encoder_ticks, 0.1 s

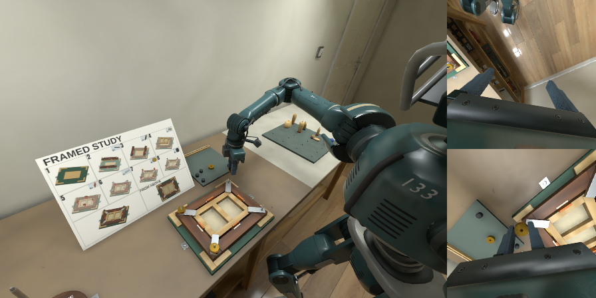R joints 105 70 -116 115 -91 77 -149, 396 -325 900, 0 -1 -100, -23 97 -1, 27. L joints -19 123 29 123 120 -78 44, 348 290 1056, 0 0 -100, 0 100 0, 110. Torso joints 377. Base. Camera 482 296 1432, -6 -82 -57, -100 3 6
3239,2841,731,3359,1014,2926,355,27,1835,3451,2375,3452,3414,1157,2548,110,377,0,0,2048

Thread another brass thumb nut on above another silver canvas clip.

3236,2803,751,3473,1008,2941,290,15,1835,3451,2375,3451,3414,1157,2548,110,377,0,0,2048
